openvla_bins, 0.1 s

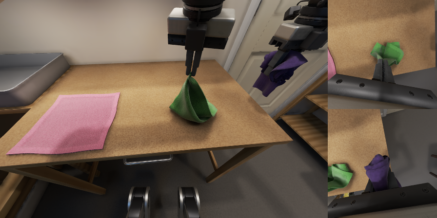R 352 -121 349, 1 69 73, 100 -7 6, 23. L 74 -104 292, 7 53 84, 95 22 -22, 3. Base. Head 0 47. Camera 423, 0 -68 -73

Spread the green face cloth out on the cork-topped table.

128 128 128 128 128 128 46 119 140 134 122 121 128 2 128 128 128 128 128
